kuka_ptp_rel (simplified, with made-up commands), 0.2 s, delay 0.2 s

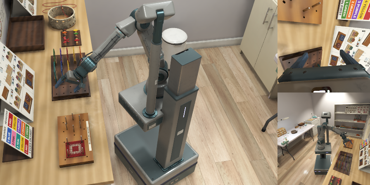R joints -55 14 29 114 -51 27 -43, 206 531 150, 34 51 -79, 15 80 58, 110. Torso joints 389. Base. Camera -1066 977 1458, 56 -42 -71, -56 -82 4

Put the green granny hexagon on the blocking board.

PTP_REL {A1 11.02, A2 3.35, A3 3.61, A4 -4.94, A5 14.94, A6 3.76, A7 -6.74}
GRIP(110.0)
